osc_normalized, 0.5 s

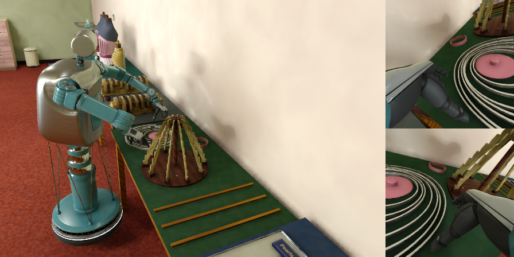R 378 23 43, 9 33 -94, 96 -27 0, 72, tips 15 -12 123, 15 106 124, 6 43 74. L 481 387 43, -9 -33 -94, -96 27 0, 72, tips 15 12 123, 15 -105 123, 6 -43 75. Base. Camera 658 -1591 950, 3 90 -44, 100 -1 4

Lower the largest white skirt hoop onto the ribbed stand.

[0.001, 0.007, -0.026, 0.001, -0.005, 0.001, -0.51, 0.000, 0.000, 0.000, 0.000, 0.000, 0.000, 0.000, 0.000, 0.000, 0.000, -0.003, -0.026, 0.000, 0.000, 0.000, -0.50, 0.000, 0.000, 0.000, 0.000, 0.000, 0.000, 0.000, 0.000, 0.000, 0.000, 0.000, 0.000]
